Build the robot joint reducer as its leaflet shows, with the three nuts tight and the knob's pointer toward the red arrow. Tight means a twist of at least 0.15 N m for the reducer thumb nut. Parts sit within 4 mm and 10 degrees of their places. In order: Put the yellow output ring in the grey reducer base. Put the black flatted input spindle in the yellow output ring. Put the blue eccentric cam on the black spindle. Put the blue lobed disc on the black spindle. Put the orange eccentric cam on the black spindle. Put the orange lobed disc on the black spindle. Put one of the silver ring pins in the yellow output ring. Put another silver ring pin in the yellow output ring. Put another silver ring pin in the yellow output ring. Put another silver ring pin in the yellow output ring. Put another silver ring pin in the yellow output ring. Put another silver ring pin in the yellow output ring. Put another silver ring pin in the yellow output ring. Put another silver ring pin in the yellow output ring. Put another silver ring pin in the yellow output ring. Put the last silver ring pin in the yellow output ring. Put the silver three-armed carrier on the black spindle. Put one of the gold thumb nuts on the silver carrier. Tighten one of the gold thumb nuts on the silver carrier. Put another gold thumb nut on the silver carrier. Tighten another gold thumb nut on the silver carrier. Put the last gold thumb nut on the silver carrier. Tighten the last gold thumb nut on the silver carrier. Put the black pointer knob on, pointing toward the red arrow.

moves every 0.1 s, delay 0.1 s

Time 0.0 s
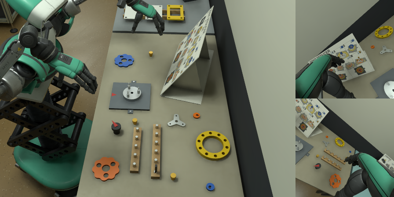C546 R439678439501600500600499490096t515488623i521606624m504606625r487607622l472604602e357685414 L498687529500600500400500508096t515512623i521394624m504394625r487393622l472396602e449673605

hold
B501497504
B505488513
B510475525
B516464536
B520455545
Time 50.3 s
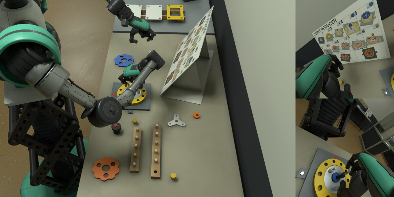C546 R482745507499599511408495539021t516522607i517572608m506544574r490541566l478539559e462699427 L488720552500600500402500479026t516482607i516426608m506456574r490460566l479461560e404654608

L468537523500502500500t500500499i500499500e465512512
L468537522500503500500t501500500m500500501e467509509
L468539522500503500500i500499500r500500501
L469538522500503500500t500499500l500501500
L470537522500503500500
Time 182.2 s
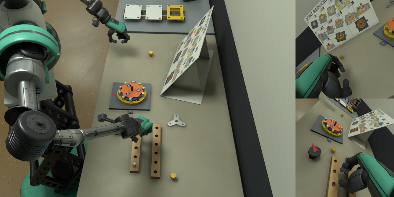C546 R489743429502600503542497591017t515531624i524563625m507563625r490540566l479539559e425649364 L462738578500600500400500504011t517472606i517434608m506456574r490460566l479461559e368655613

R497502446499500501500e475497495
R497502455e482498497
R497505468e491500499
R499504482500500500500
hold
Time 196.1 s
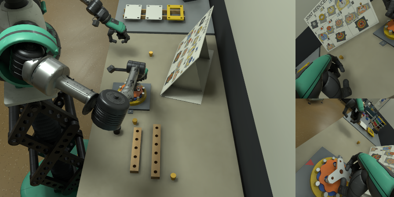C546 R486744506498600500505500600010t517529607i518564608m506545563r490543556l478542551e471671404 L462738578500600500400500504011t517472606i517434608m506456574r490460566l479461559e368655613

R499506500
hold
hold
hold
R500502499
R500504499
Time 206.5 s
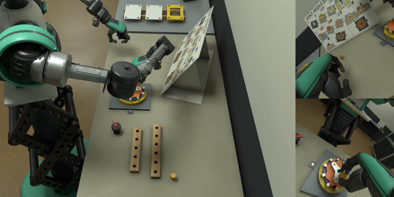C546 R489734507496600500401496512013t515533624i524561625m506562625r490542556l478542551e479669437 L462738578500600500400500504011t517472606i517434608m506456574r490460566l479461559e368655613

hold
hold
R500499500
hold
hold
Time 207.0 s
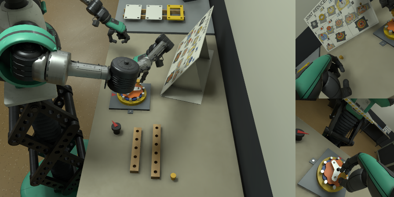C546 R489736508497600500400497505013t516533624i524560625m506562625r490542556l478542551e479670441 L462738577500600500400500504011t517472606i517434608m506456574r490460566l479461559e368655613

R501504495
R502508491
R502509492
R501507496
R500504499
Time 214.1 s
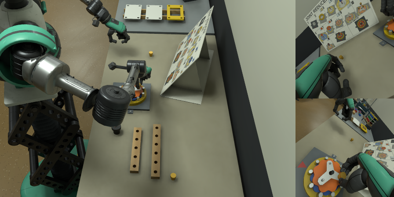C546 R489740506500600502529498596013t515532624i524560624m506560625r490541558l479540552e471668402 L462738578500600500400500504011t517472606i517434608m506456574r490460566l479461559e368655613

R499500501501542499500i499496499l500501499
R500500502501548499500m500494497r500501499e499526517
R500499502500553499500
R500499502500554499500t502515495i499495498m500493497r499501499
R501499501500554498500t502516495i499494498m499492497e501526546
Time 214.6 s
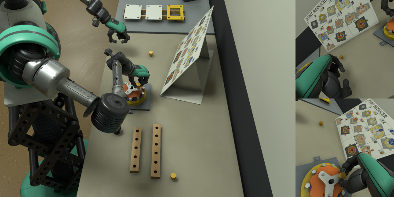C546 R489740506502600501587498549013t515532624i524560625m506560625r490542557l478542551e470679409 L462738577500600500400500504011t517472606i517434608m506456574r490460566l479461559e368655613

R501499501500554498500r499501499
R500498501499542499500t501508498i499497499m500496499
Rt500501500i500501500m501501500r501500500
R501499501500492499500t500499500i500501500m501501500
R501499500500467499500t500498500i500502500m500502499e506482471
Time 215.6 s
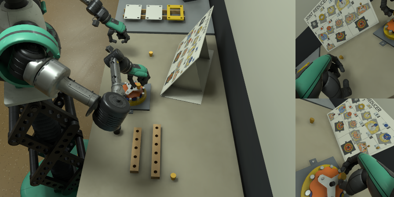C546 R489740506503600500579498561022t515527624i523564624m506564624r491542556l478542551e470675406 L462738578500600500400500504011t517472606i517434608m506456574r490460566l479461559e368655613

R500499499501456501500i500502501l500499503e504470488
R501499500501460501500i500502501m500501501r499499506l501499506
R502499500501464501500
R501500500501467501500i500501500r500499504
R501499500501468501500r500500502l500500502
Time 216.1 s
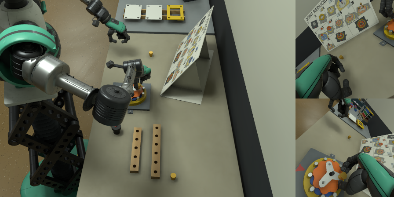C546 R489740506501600502515498599025t515526624i523567626m506567625r490540564l479540558e474663405 L462738578500600500400500504011t517472606i517434608m506456574r490460566l479461559e368655613

R501499500501466501500r500500502
R500499500501461501500l500499501e501524515
R500499501501456501500t500502500i500497500m500497500
R499500500500452501500t500504500i500495500m500495500
R500499501500449500500i500495500m500495500
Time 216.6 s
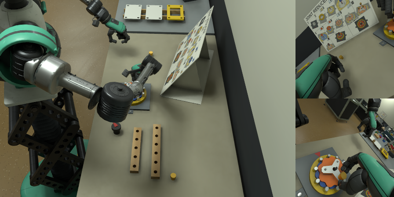C546 R489740506498600502446497584023t515527624i523566625m506566625r490540566l479539560e476671415 L462738577500600500400500504011t517472606i517434608m506456574r490460566l479461559e368655613

R500500500500447500500t500504500i500496500m500496500e509502551
R500500500499450501500t500504500
R500499500499469500500t500504499i500498499m500498499
R500499500499492500500t500512496i499495498m500494497r500500497l500501498
R500500500499520499500t500518494i499492497m499492496l501500497
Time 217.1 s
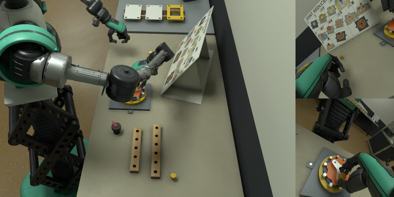C546 R489740506496600501403496525015t517530625i523560625m506561625r490540566l479539559e478672434 L462738578500600500400500504011t517472606i517434608m506456574r490460566l479461559e368655613

R500500500499542499500r500500497l501501497e496499459
R500500500500551499500t500517494r500500497l501501497
R500500500500552499500t500518494m500492497r500500497e491493452
R500500500500550499500t501518494i499492498m500491497r500500497l500500498
R501500500500546499500r500500497l500500498
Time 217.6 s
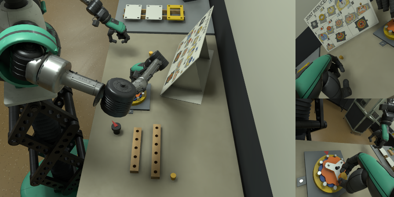C546 R489740506498600502441497581012t516532624i524559624m506560624r490540561l479540555e476670415 L462738577500600500400500504011t517472606i517434608m506456574r490460566l479461559e368654613

R501500500500542499500
R500500500501537499500t501515495i498494498m500492497r500501498l500501498
R500500500501534500500t501513496i498495498m500494497r500501498l500501498
R500500500500534500500t500510497i499497499m500495498
R500500500500536500500t501509498r500501499l500501499
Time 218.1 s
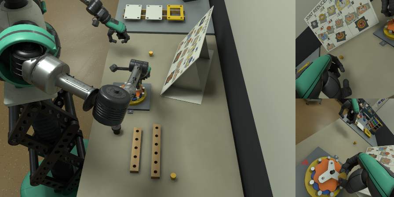C546 R489740506500600503512497599012t516532624i524558625m506560625r490541558l478541552e472666403 L462738578500600500400500504011t517472606i517434608m506456574r490460566l479461559e368655613

R500500500500538499500
R501500500500543499500r499501499
R501500501500549499500t501508498i499497499r499501499
R501500501499552499500m500495498r499502499e503527531
R501499500499554500500t501507498
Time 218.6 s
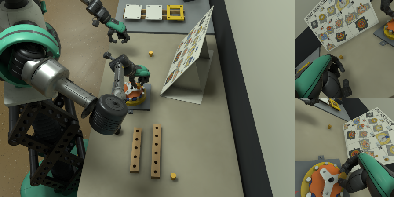C546 R489740506503600502583497556013t516531624i524559625m506561625r490542556l478542551e470680409 L462738577500600500400500504011t517472606i517434608m506456574r490460566l479461559e368655613

R501499500499554500500i499498499m500496498r500501500
R501499500499554499500t501506498e498525551
R500499500498540499500t501503499i500499499m500498499
Rt500501500i501500500m500501500
Rt500499500i500501500m500501500
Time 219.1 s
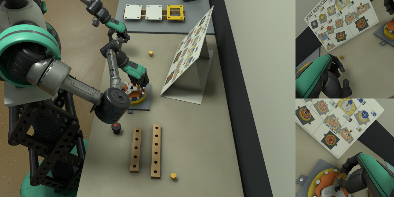C546 R490740506504600499597496476015t516530624i524559624m507561625r490543556l478542551e469690428 L462738578500600500400500504011t517472606i517434608m506456574r490460566l479461559e368655613

Rt500499500i500502500m500502500
Rt500498500i500503500m500502500
Rt500497500i500504500m500503500
Rt500496500i500506501m500505500r500499502l500500502
Rt500498500r500497504l501498505
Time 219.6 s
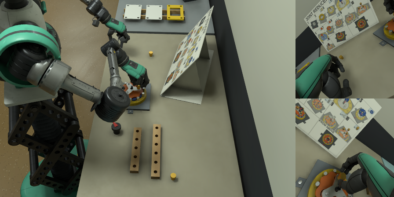C546 R490740506503600498597496476021t516527624i524563625m507564625r490543556l478542551e469690428 L462738578500600500400500504011t517472606i517434608m506456574r490460566l479461559e368655613

R500500499500499500500r500497505l500499503
R500500499500486500500t499501500i500502500r500497504l501498505
R500500500500465500500i500501500r500500505
R500500500500452501500e503476455
R499500499501448501500r500501503l500500502
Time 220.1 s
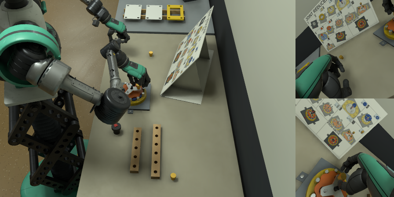C546 R490741506504600499600496509026t515526624i524567625m507568625r490540563l479539558e470685417 L462738578500600500400500504011t517472606i517434608m506456574r490460566l479461559e368655613

R499500499501447501500r500500502
R499500499501446501500e499471465
R499499499501450501500
R500499499501457501500e506468489
R501499499501461501500
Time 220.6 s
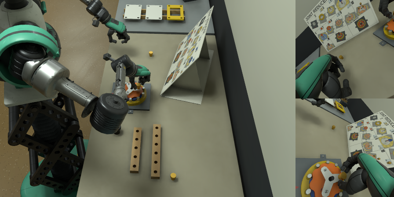C546 R489741506502600501551498586026t515526624i524567625m507568625r490540566l478539559e471670403 L462738577500600500400500504011t517472606i517434608m506456574r490460566l479461559e368655613

R502499499501464501500
R501499500501466501500
R501499500501468501500
R501499501500466501500e502513511
R500499501500461501500e500526515
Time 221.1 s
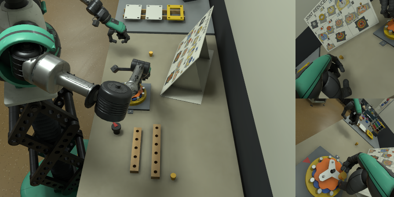C546 R489740506500600502490498599026t515526624i524567625m507568625r490540566l478539559e474665407 L462738578500600500400500504011t517472606i517434608m506456574r490460566l479461559e368655613

R500500500501456501500t500504500i500497500m500497500
R500500500501451501500t500505500i500495500m500495500
R500499501500448501500t500505500i500495500
R500499501500447501500t500502500i500498500e509501552
R500499500500452500500t500506498i499498499m499498499r500500499
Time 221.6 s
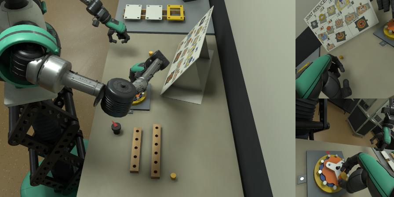C546 R489740506497600502417496556018t515530625i524563625m507563625r490540566l478539559e477672426 L462738577500600500400500504011t517472606i517434608m506456574r490460566l479461559e368655613

R500499500499471500500t501513496i499495498m499495498r500500497l501500498
R500500500499495499500t502521493i499492497m499492496
R500500500499522499500t501521493i499493498m500493497r500500497l501500497
R499500501499543499500i499493498m500493497r500500497e496498458
R499500501499552499500l501500498
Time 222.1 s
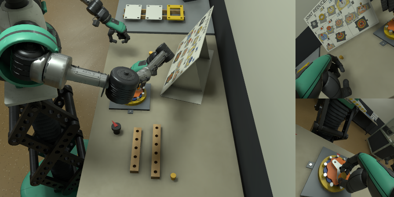C546 R489740506496600501411496545012t517533624i523560624m506561624r490540563l479539557e477672425 L462738578500600500400500504011t517472606i517434608m506456574r490460566l479461559e368655613

R499500501500553499500r500500497l500500498
R500500501500550499500l500500498e490490459
R500500500500546499500t500518494r500501497l500500498
R501500500500541499500
R501500500501537499500t501517494i499494498m500494498r500501498l500501498
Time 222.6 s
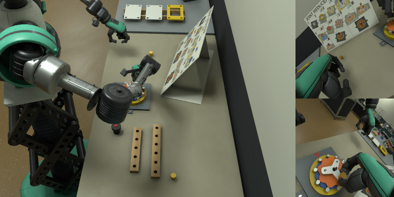C546 R489740506499600502482498598012t516533624i524559624m506561624r490540559l479540553e473667406 L462738578500600500400500504011t517472606i517434608m506456574r490460566l479461559e368654613

R500500501501535500500r500501498
R500500501500536500500t501516494
R501500501500538500500t501515495i499495499m500494498r500501499l500501499
R501500501500540499500r499502499
R501500501500545499500l500501499
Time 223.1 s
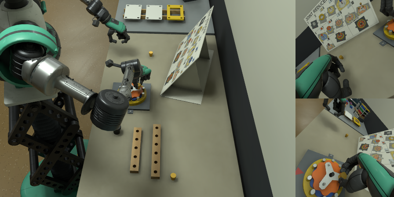C546 R489740506501600502547498588012t516533624i524560625m506561624r490541556l478541551e470672402 L462738577500600500400500504011t517472606i517434608m506456574r490460566l479461559e368654613

R502500501500551499500t501514495
R502499501499554499500t501513496m500495498e502529534
R502499500499554499500i499496498
R502499500499554499500t501513496e501526549
R501499500498552500500t501510497i499497499m500497499
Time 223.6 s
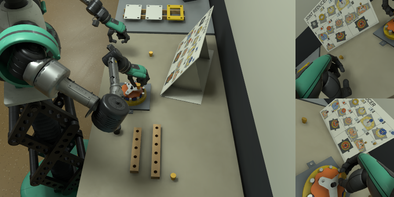C546 R489741506503600501599497515013t516532624i524559624m506561624r490543556l478542551e469688419 L462738578500600500400500504011t517472606i517434608m506456574r490460566l479461559e368655613

R501499499498533500500t500504499i500499500m500499500
R501499499498509500500t501500500i500500501m500501500
R501499499499482500500t501499500i500501500m500501500
R500500499499460500500t501499500i500502500m500502500e505480464
R499500498500449501500t500499500i500503500m500503500
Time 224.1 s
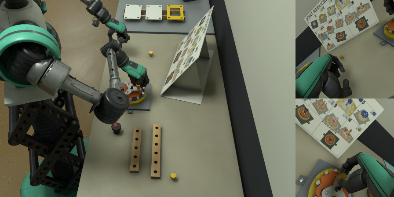C546 R490741506504600500600496496017t516529625i524560625m506562625r490543556l478542551e469688420 L462738578500600500400500504011t517472606i517434608m506456574r490460566l479461559e368655613

R499500498500447501500t499497499i500505500m500504500
R500501499500447501500m500502500e499472461
R499501499500447501500i500503500m500501500r500500501l500500501
R500500499501451501500i500502500m500501500r500498504l500498504e503469481
R500499499501457501500t499500501i500502501r500499503l500499503
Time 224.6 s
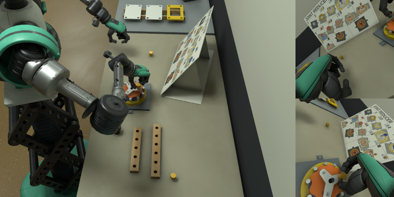C546 R489741506502600501560498580024t516526624i524565625m506566625r490543556l478542551e470673403 L462738577500600500400500504011t517472606i517434608m506456574r490460566l479461559e368655613

R501499499501461501500r500498506l501498505
R501500499500464501500m500501500l501500503
R501500499500466501500r500500504l500501503
R501500500500466501500m500501501r500500502l500500502
R501499501501462501500r500500502e502518515
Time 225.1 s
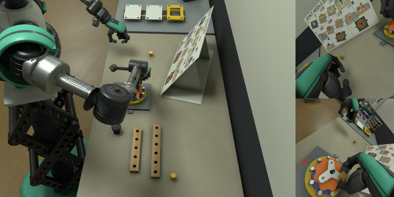C546 R489741506500600502496498600026t515526625i524567626m506567625r490541563l478540557e474665406 L462738578500600500400500504011t517472606i517434608m506456574r490460566l479461559e368655613

R499499501501457502500t500502500i500498500r500499502l501499502
R498500500501452502500t500506500i500494500m500495500r500500502
R500499501500449501500t500506500i500494500m500494500
R500499500500447500500m500494500
R500499500500447500500t500504499i500498499m500499499
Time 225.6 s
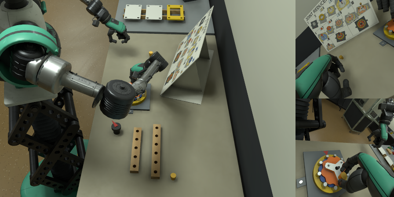C546 R489740506497600502422497563017t515530625i524562626m507563626r490540566l479539559e477673424 L462738577500600500400500504011t517472606i517434608m506456574r490460566l479461559e368655613

R500499500499462500500t500503499m500498499e505497541
R500499501t499503499
R499500501499512500500t498504499m500499500
R499500500499536499500t499509498i499497500m500498499r500500499l500500499
R500500499499550499500t499514496i499495499m500496498r500500497l500500497e494498451
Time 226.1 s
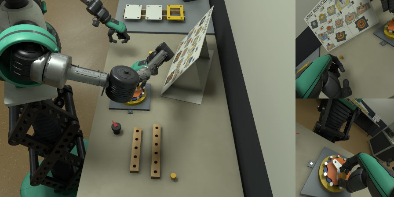C546 R489740506496600501405496532016t517530625i524561625m507561625r490540566l479539559e478673432 L462738578500600500400500504011t517472606i517434608m506456574r490460566l479461559e368655613

R500500500500553500500t501514496m499495498l501500497
R500500500501551500500t503512497r500500497
R500500500500547499500t503510498r500500497l501501498e491489464
R500500500500544499500t503509498i499496499m500496499l501500498
R500500500500540499500t502507498i499497499m500498499r500500497l500500498
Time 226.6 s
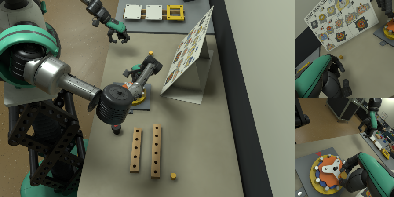C546 R489741506499600502468498595013t515532625i524560625m506561625r490540562l479540556e474670409 L462738577500600500400500504011t517472606i517434608m506456574r490460566l479461559e368655613

R500500500501536500500t502506498m500499500l500500498e494499488
R500500501501536500500t502504499i500498499r500501498
R500500501500538500500r500502500l500501500
R500500501500539499500t502506499i499496499m500498499l500500501
R500500501500543499500t502507498
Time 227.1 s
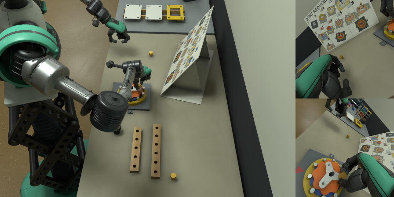C546 R489741506500600502543498590014t516531625i524560625m506561625r490541559l478540554e469673402 L462738577500600500400500504011t517472606i517434608m506456574r490460566l479461559e368655613

R501499501500549499500m500497499r500500499
R502499501499553499500l501500499e501528531
R502499501499554499500m500498499
R501499500499554499500e501526548
R501499500499554499500
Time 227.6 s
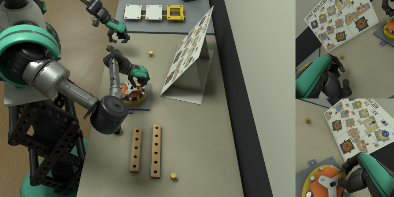C546 R489741506503600501598497520014t516531625i523560625m506561625r490542559l479540554e468688418 L462738578500600500400500504011t517472606i517434608m506456574r490460566l479461559e368655613

R500499500498540499500t501504500i500499500m500499500
Rt501500500i500501500m500500501
Rt500499500i500501500m500501500
Rt500498500i500502500m500501500
Rt500498500i500503500m500503500
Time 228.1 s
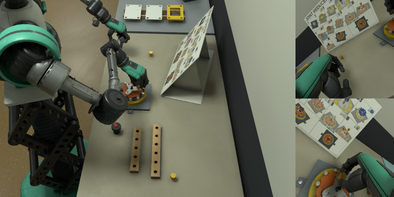C546 R490741506504600499597496476017t516529625i523561625m506561625r490542559l479540553e467693428 L462738578500600500400500504011t517472606i517434608m506456574r490460566l479461559e368655613

R500500500t500497500i500504500m500504500
Rt500496500i500505500m500505500r500500502l500500502
Rt500498499r500499505
hold
R500500500500486500500r500499505l500500502e504491487
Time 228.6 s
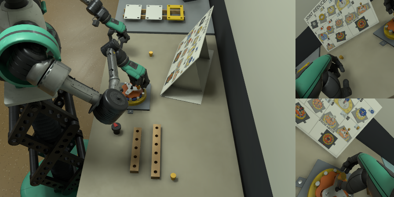C546 R490741506504600498597496476026t515525625i523566625m506567625r490541561l479540555e467693428 L462738578500600500400500504011t517472606i517434608m506456574r490460566l479461559e368655613

R500500500500465501500r500500502
R500500499500452501500r500500502l500500502
R499500498501447501500l500500502e501473453
R499500498501446501500
R500500499501447501500
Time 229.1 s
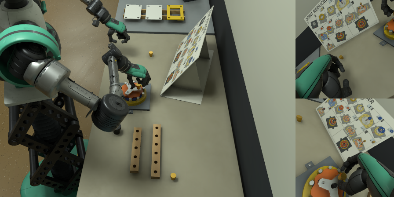C546 R489741506503600500589498546026t515526624i523567625m506567625r490540566l478540558e469681408 L462738577500600500400500504011t517472606i517434608m506456574r490460566l479461559e368655613

R499499500501450501500l500499501e501471477
R500499500501455501500e507468489
R501499499501460501500
R502500498501463501500
R502499499501465500500
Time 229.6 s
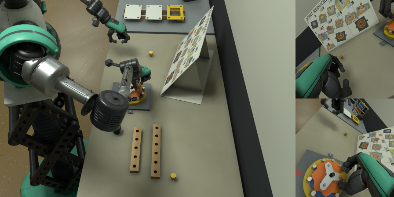C546 R489741506501600501531499595026t515526624i523567625m506567625r490540566l478539559e471669403 L462738578500600500400500504011t517472606i517434608m506456574r490460566l479461559e368655613

R501499500501466500500
R501499500501463501500l501500500
R500499501501458502500
R500499501501454501500t500504500i500495500m501495500
R500499500500451501500
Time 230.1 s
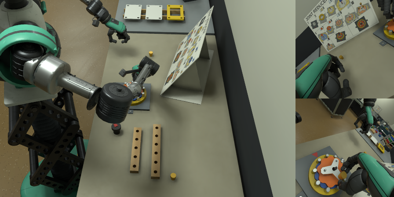C546 R489741506499600503455497589026t515526624i523567625m506567625r490540566l479539559e475670413 L462738577500600500400500504011t517472606i517434608m506456574r490460566l479461559e368655613

R500499500500448501500i500495500m500495500
R500499500500447501500t499503500i500497500m500497500e508502554
R499500500499457500500t499503500
R500499500499477500500t500502499i500498499m500498499
R500500499499503500500t501510497i499495498m500495498r500500498l500500498
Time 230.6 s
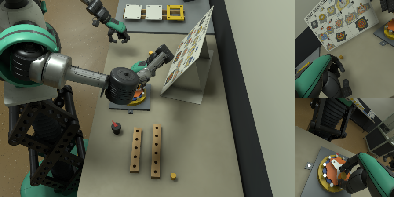C546 R489740506496600502405496530016t515530624i523561626m506561625r490540566l479539559e478672432 L462738578500600500400500504011t517472606i517434608m506456574r490460566l479461559e368654613

R500501499499530499500t501518494i499492497m499492496r500500497
R500501499499547499500t501519494i499492497m499492496l501500497e495498453
R500500499499552499500t502519494i499491497m499492497r500500497
R500500500500552499500r500500497l501501498
R500500500500549499500m500491496l500500498e491489461
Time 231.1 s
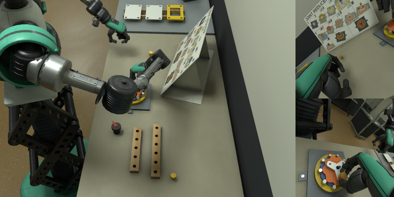C546 R489741506498600501439498580012t515532624i524559625m506560624r491540562l479539556e475671414 L462738577500600500400500504011t517472606i517434608m506456574r490460566l479461559e368655613

R500501499500545499500t502517494r500500497l500500498
R500501499501540500500t502516495i498492498m500492497l500500498
R500500499501536500500t502515496i498493498m500493498r499500497l500501498
R500500500500533499500t502513496m500494498r499501498l500501498
R499501500500534499500t502511497i499493498
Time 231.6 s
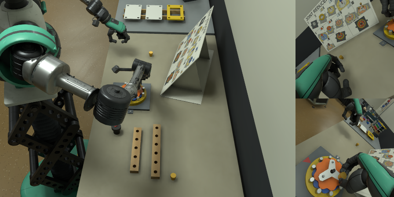C546 R489741506500600502505498600012t515532624i524559625m506560625r491540559l479540553e473666404 L462738578500600500400500504011t517472606i517434608m506456574r490460566l479461559e368655613

R500501500500537500500t502510497i499495498m500495498r500501499l500501499
R500500500500539500500t502508497m500496498r500501499l500501499
R500500500500545499500t501507498i499496499
R500500501500551499500r500501499
R501500501499554499500t501512497i499494498m499494498r500501499e501530535
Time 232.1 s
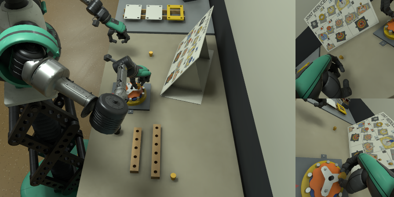C546 R489741506502600502576497565013t515531624i523560625m507560625r490542557l478541551e469679406 L462738578500600500400500504011t517472606i517434608m506456574r490460566l479461559e368655613

R501500500499554499500t502514496i499493498
R500499500499554499500m500493498r500501499e500525549
R500499500498550499500t502511497i499495498m500496498
R500499500498530500500t500503499i500498499m500499499
R500499500499506500500t500499500i500501500m500501500r500499500
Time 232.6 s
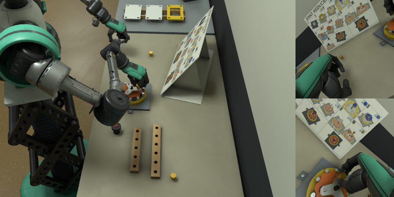C546 R490741506503600500598497479013t515531624i524559625m506560625r490543556l478542551e468691427 L462738578500600500400500504011t517472606i517434608m506456574r490460566l479461559e368655613

R500500500499479500500t500499500i500502500m500501500
R500500499499458500500t501498500i500502500m500502500e505479463
R499500499500449501500t500498500i500503500m500503500
R499500499500447501500t500496500i500504500m500504500
R499500499500446501500e499471461
